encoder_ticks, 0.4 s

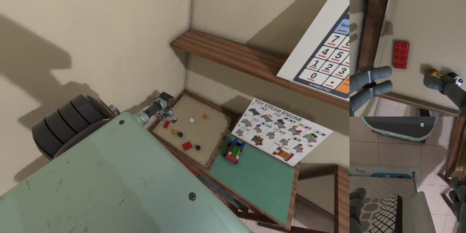R joints -29 11 64 16 -36 -23, 103 -331 688, 0 0 -100, 97 26 0, 126, tips 0 -75 146, 12 74 147, -12 74 147. L joints 6 26 71 26 -80 107, 431 436 882, 0 0 -100, 42 -91 0, 42, tips 0 30 130, 12 -29 130, -12 -29 131. Torso joints 935. Base. Head 44 56. Camera 102 50 1685, 40 39 -83, 69 -72 0
1718,2173,2777,2232,1643,1789,126,0,-75,146,12,74,147,-12,74,147,2119,2345,2857,2348,1143,3261,42,0,30,130,12,-29,130,-12,-29,131,935,0,0,2048,2547,2684

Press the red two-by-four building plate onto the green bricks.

1718,2173,2777,2232,1642,1789,126,0,-75,146,12,74,147,-12,74,147,2139,2348,2828,2374,1156,3208,63,0,39,141,12,-44,147,-12,-45,147,935,0,0,2048,2546,2684
